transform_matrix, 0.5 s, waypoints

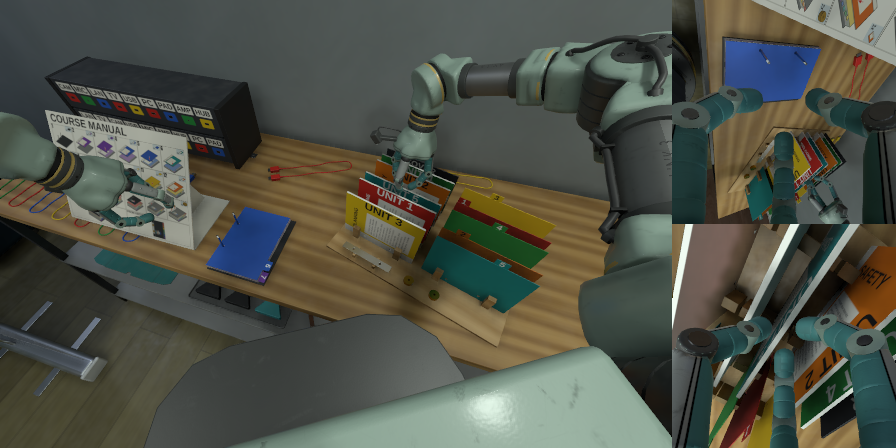R 552 -295 166, -11 11 -99, 66 -74 -15, 24, tips 0 -20 147, 17 10 146, -17 10 147. L 546 254 234, 30 -34 -89, 94 25 23, 40, tips 0 28 147, 24 -14 146, -24 -14 146. Base. Head -13 52. Camera 100 -17 652, 59 -14 -79, -23 -97 0
right matrix: 0.746 0.656 -0.111 0.552 0.665 -0.739 0.107 -0.295 -0.012 -0.154 -0.988 0.166; gripper: 0.024; thumb: 0.000 -0.020 0.147; index: 0.017 0.010 0.146; middle: -0.017 0.010 0.147
left matrix: -0.149 0.941 0.304 0.546 0.908 0.252 -0.335 0.254 -0.392 0.226 -0.892 0.234; gripper: 0.040; thumb: 0.000 0.028 0.147; index: 0.024 -0.014 0.146; middle: -0.024 -0.014 0.146
base: 0.000 0.000 0.000
head: -0.228 0.909

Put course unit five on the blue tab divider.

right matrix: 0.746 0.656 -0.115 0.552 0.666 -0.737 0.117 -0.295 -0.008 -0.164 -0.986 0.150; thumb: 0.000 -0.021 0.147
left matrix: -0.149 0.941 0.305 0.546 0.908 0.253 -0.335 0.254 -0.392 0.227 -0.892 0.234; index: 0.024 -0.014 0.147; middle: -0.024 -0.014 0.147
